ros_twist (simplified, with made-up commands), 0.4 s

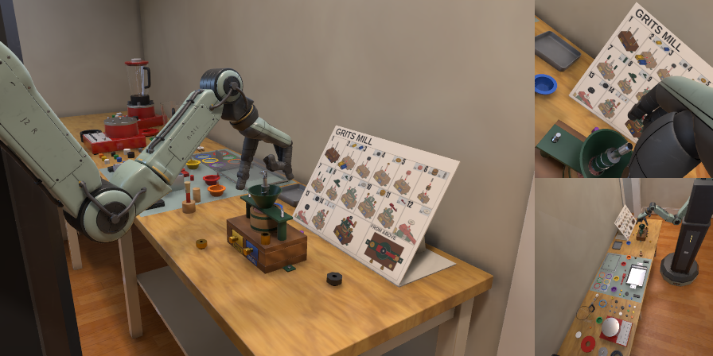R -43 583 974, -1 -1 -100, 1 100 -1, 83, tips 19 -13 147, 20 124 149, 8 53 91, -13 48 80. Base. Camera 815 49 1327, -80 50 -33, 53 85 0

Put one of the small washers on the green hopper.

twist: {linear: {x: 0.136, y: -0.046, z: 0.015}, angular: {x: 0.00, y: 0.00, z: -0.02}}
gripper: {position: 0.064}
thumb: {thumb_x: 0.000, thumb_y: 0.034, thumb_z: 0.002}
index: {index_x: 0.001, index_y: -0.037, index_z: 0.003}
middle: {middle_x: 0.000, middle_y: 0.000, middle_z: 0.000}
ring: {ring_x: 0.000, ring_y: 0.000, ring_z: 0.000}
cmd_vel: {linear: {x: 0.000, y: 0.000}, angular: {z: 0.000}}
